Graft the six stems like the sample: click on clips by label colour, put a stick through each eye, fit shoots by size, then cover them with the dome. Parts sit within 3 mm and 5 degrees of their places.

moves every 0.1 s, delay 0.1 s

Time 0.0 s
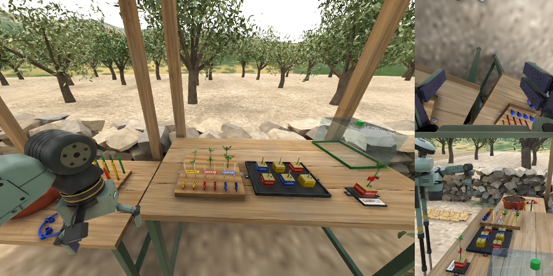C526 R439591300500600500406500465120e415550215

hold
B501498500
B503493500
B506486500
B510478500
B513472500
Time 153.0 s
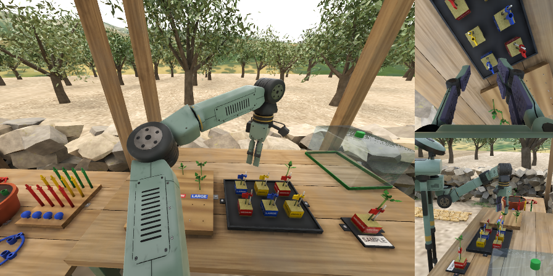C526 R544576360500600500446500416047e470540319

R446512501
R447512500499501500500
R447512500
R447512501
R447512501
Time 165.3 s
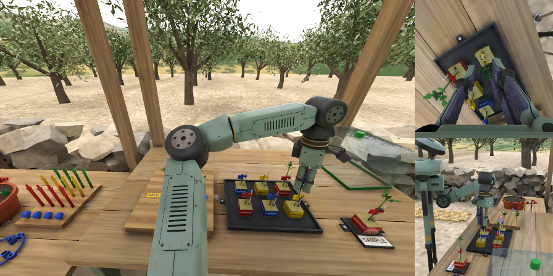C526 R580584335507600497446501416027e488544324

R503500499502500506500
R502501499
R501502500500500501500
R500502501
R500502500500500500503
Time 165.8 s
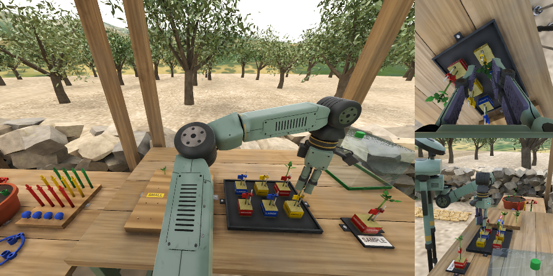C526 R582585335500600499446499416027e494542324

hold
hold
hold
hold
hold
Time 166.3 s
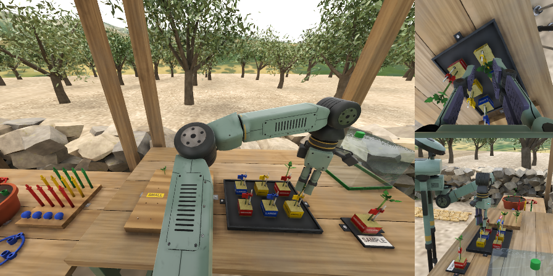C526 R581585335500600499446499416030e494542324

R500499500500500500512
hold
R500500500
hold
hold
hold
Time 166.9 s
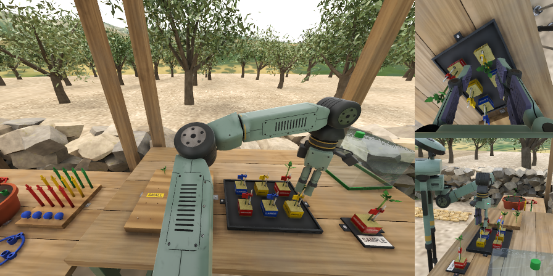C526 R581585335500600499446499416042e494542324

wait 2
R501499499502500502500
R502499498505500504500e510499499
R502499498506500505500e512502500
R502499498505500505500
R501499499503500503500e507500500
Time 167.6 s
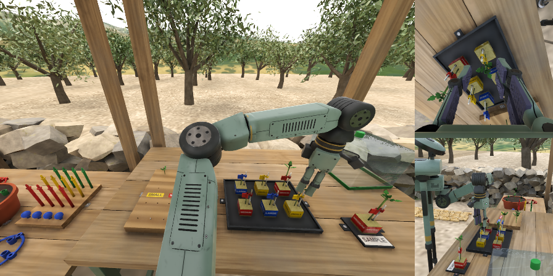C526 R582584334494600506446502416042e497542323

R501500499
hold
hold
R500500500500500500485
hold
hold
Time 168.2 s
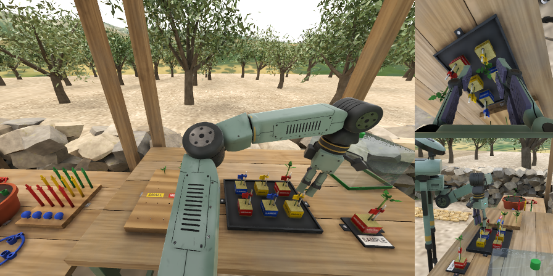C526 R583584334492599508446502416042e499542323

hold
hold
hold
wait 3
R499499501498500498500
R498498502495500496500
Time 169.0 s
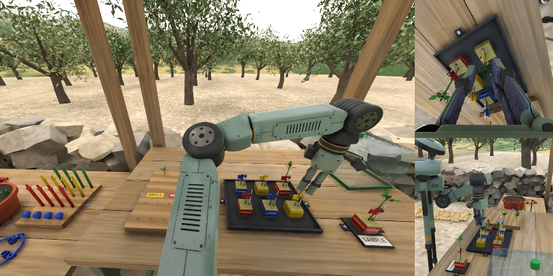C526 R582584334492599508446502416027e499542323

R497499503494500495500
R498500503495500495500
R499502502
R499503500499500499500
hold
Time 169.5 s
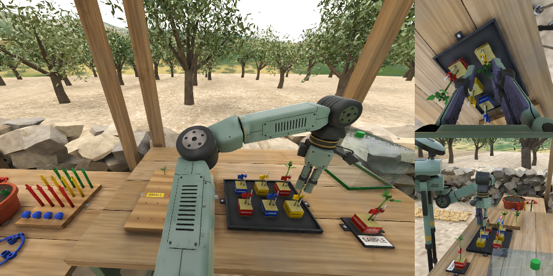C526 R582584335500600500446500416027e495545325

R500501500500500500503
hold
hold
hold
hold
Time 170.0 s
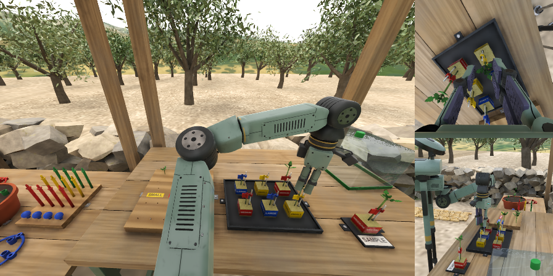C526 R581585335500600500446500416030e494546325

hold
R500500500500500500511
hold
hold
hold
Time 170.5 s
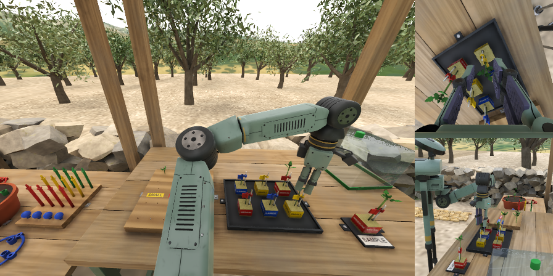C526 R581585335500600500446500416035e494545325

hold
hold
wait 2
R497499500499500496500
R495498501498500492500
R496498501498500493500
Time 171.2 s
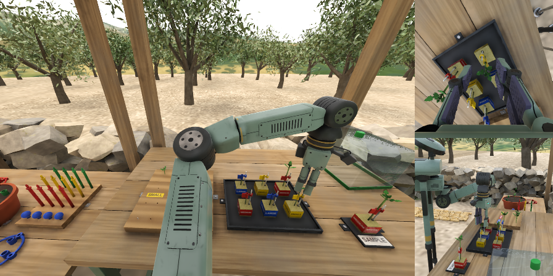C526 R581585335504600499446501416041e493546326

hold
hold
R500501500500500500485
hold
hold
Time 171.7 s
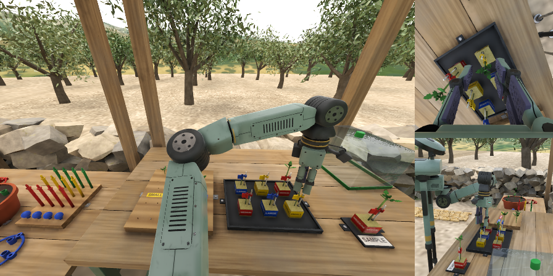C526 R580584335508600497446502416037e489548326

hold
hold
hold
hold
R501499500501500503500
R503498499501500505500
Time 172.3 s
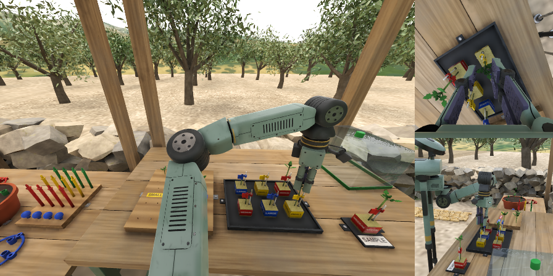C526 R580584335508600497446502416026e489548326

R504498499501500505500
R503500499501500505500
R502502500501500503500
R501503500
hold
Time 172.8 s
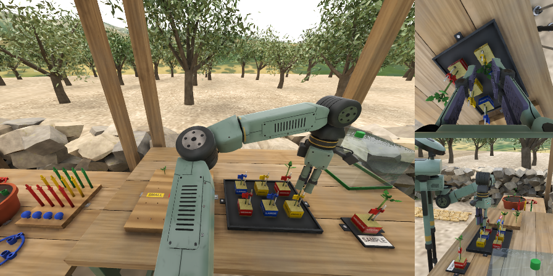C526 R581584335500600499446499416026e494545325

R500501500500500500503
R500501500
hold
hold
hold
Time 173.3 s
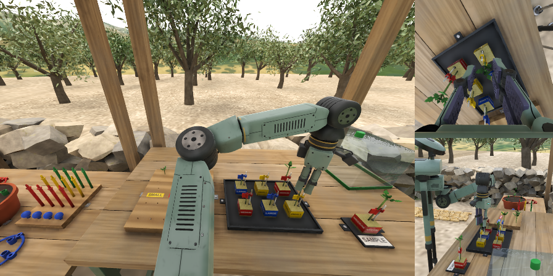C526 R581585335500600499446499416030e494545325

hold
R500500500500500500512
hold
hold
hold
hold
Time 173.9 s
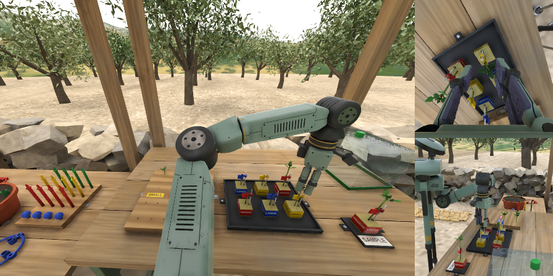C526 R581585335500600499446499416042e494545325

hold
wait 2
R500499499503500500500
R499499497506500499500
R499499496507500499500
R499499497507500499500
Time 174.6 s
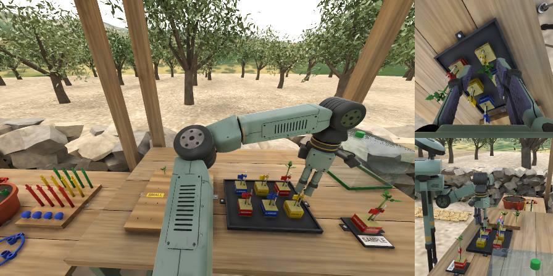C526 R581585334501600505446505416041e493544325

R500499498
hold
hold
R500500500500500500485
hold
hold
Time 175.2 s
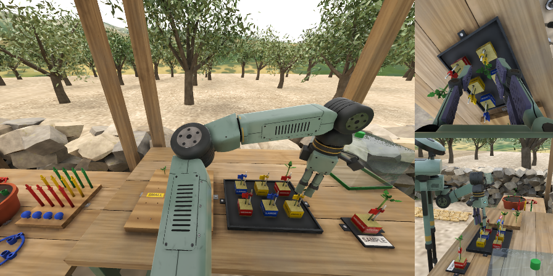C526 R581584334501600510446509416041e492543324

hold
hold
hold
hold
hold
R500500501499500500500
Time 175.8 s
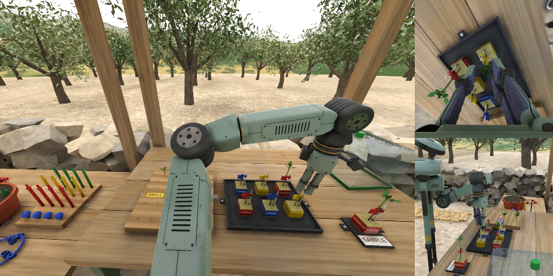C526 R581584334501600510446509416027e492543324

R500499502496500500500
R501499503493500501500
R501500504493500502500
R501501503495500501500
R500502501
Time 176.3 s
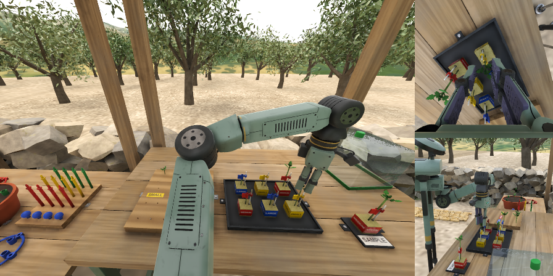C526 R581584335500600501446500416027e494544325

R500502500499500500500
hold
R500501500500500500503
hold
hold
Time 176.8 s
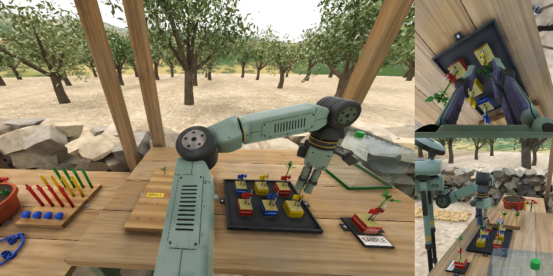C526 R581585335500600499446499416030e494545325

hold
hold
hold
R500500500500500500512
hold
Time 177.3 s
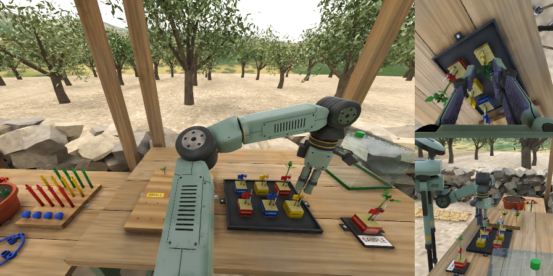C526 R581585335500600499446499416030e494545325

hold
hold
hold
hold
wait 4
R500491500
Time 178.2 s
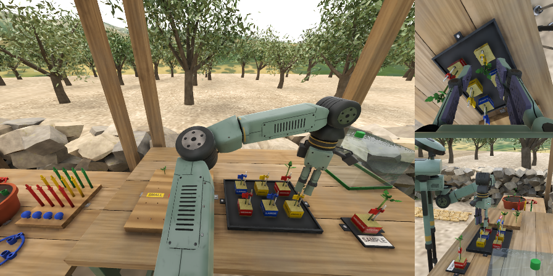C526 R581585335500600499446499416042e494545325

R499481501500500500505
R494472502500499500500
R486469505
R470480511500498500500
R457493516500497500500
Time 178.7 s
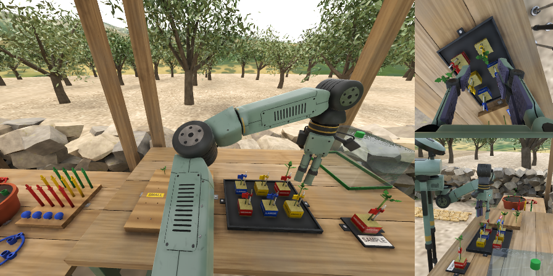C526 R577573337500600499447500415047e494541323

R450503519500497501500
R449506518500497501500
R449507518500497500500
R449507518500497500500
R451507518500497501500
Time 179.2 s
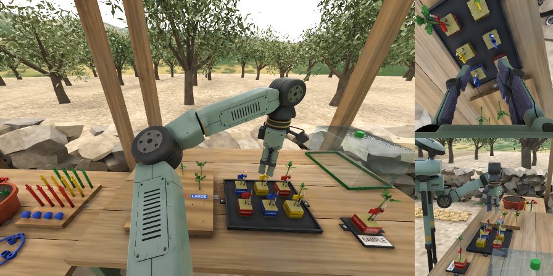C526 R550575347500600500452500412047e471543321

R450507518500497501500
R450507518500497500500
R450507518500497500500
R451507518500497501500
R452506518500497501500e474501483
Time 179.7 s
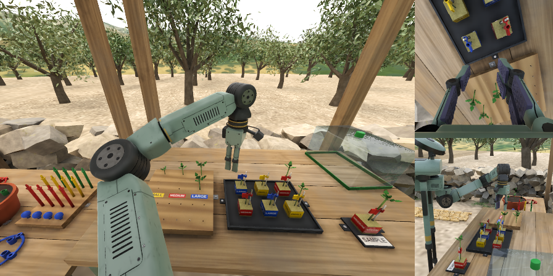C526 R523578356501600500457500410047e451549315

R450507518500497501500e474495479
R450506518500497500500e477498481
R451506518500497500500e479506485
R451507518500497500500
R450507518500497501500
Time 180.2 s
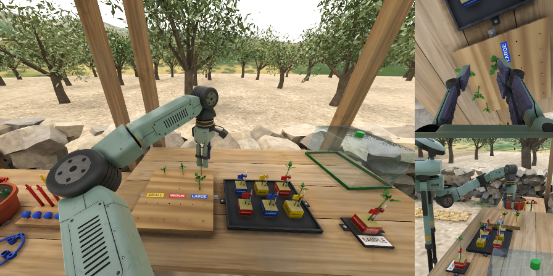C526 R496582366501600500462500407047e438550306

R451507517500497501500
R451507517501497501500e489495486
R450507518501496500500e491493487
R449506518501496500500
R451508518500497501500
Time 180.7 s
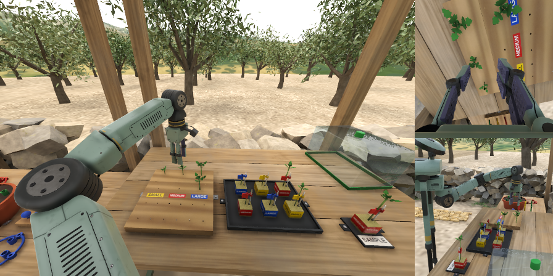C526 R468586376501600500468500405047e430551299

R454514517500497501500
R460520515501497501500
R473524510
R488522506501499500500
R497514502500499500500
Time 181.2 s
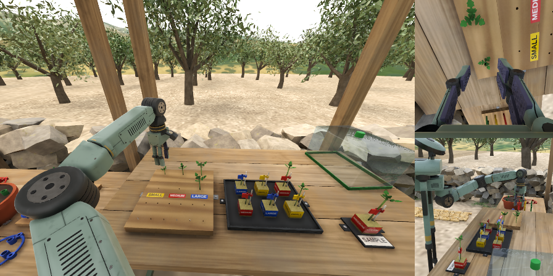C526 R448595383500600500473500404047e428557299

hold
hold
hold
hold
R501505499
R501511499500501500500
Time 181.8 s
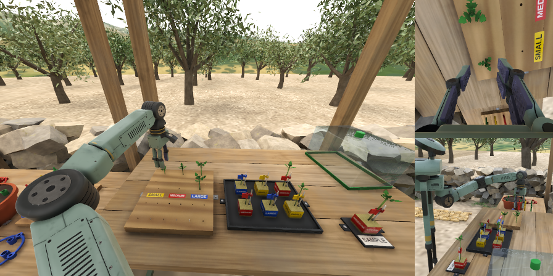C526 R448597384500600500474500404047e427558299

R500514499
R500514499
R500512500
R500508500
R500504500
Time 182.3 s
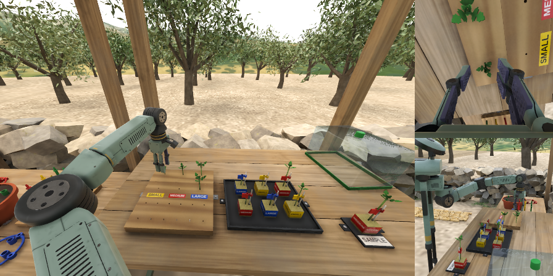C526 R448604383500600500473500404047e425561298

hold
hold
R500500500500500500480
hold
hold
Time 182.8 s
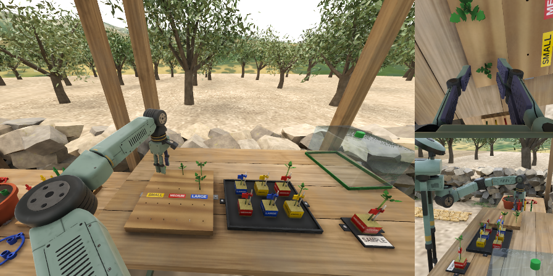C526 R448605383500600500473500404042e425562298

hold
hold
hold
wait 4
R501498500
R501494500
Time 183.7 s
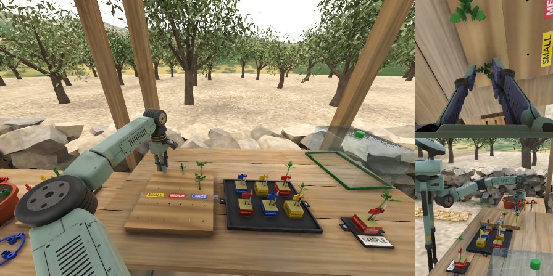C526 R448605383500600500473500404027e425562298

R500491500
R500489500
R500487500
R500486500
R500488500
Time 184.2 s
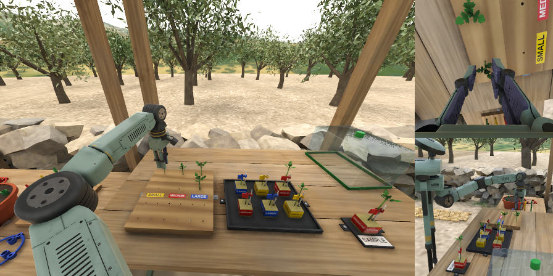C526 R448599383500600500473500404027e426560298

hold
hold
hold
R500492500500501500500
R503483499
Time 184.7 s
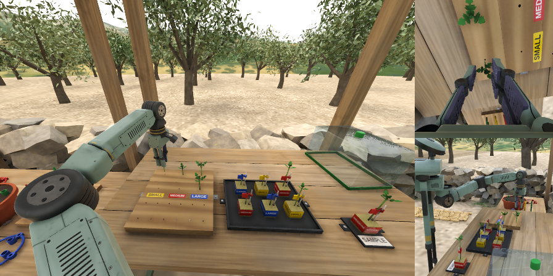C526 R448597383500600500473500404027e427558298

R513473497500502500500
R523470495500503500500
R535473493500503500500
R544480491499503499500
R548487491499503499500
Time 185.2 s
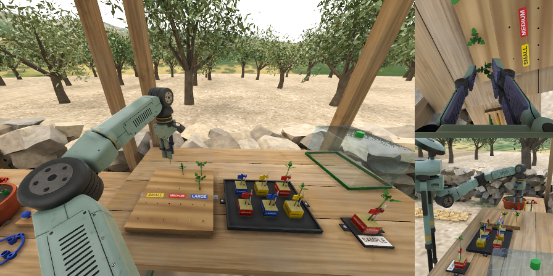C526 R460583381500600500468500405027e431551300

R550492490500504499500
R549495489500504499500
R550495489499503499500
R550495490499503499500
R551495490499504499500
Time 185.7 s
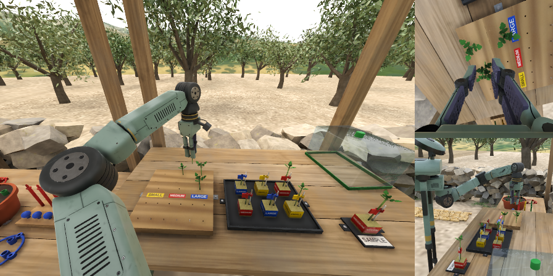C526 R487579375501600499462500407027e437548304

R551495490
R549495490500503499500
R549495490500504499500
R551495489499504499500
R549495490499503499500
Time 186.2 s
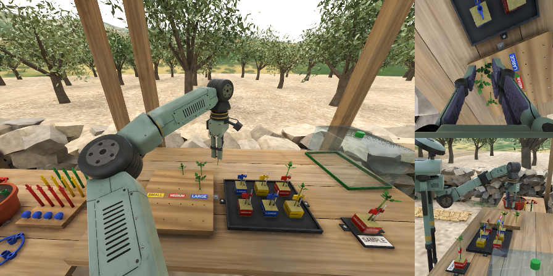C526 R515576369502600498456499410027e449544311

R550495490500503499500
R551495489500504499500
R550495489500504499500
R550496490500503499500
R548499491499503500500
